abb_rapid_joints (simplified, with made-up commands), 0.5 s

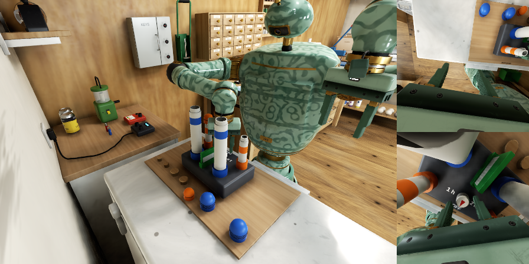R joints 105 22 -96 107 125 -101 79, 437 -48 101, 0 0 -100, 60 -80 0, 48. L joints 137 57 -99 110 157 -124 82, 435 271 301, 8 -3 -100, -27 -96 1, 64. Torso joints 283. Camera 939 298 516, -64 -59 -49, -67 74 -4
T_ROB_R: MoveAbsJ [104.8,21.9,-96.4,106.9,124.5,-101.5,78.9], v10, fine, tool0;
T_ROB_R: g_MoveTo 47.9;
T_ROB_L: MoveAbsJ [136.7,57.0,-98.7,110.2,157.3,-124.2,82.2], v10, fine, tool0;
T_ROB_L: g_MoveTo 64.2;
Set_torso [283.2];

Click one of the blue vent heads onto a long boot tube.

T_ROB_R: MoveAbsJ [118.6,25.3,-92.5,107.5,142.2,-108.8,81.6], v300, fine, tool0;
T_ROB_L: MoveAbsJ [122.3,45.7,-98.6,101.7,136.1,-108.8,86.1], v300, fine, tool0;
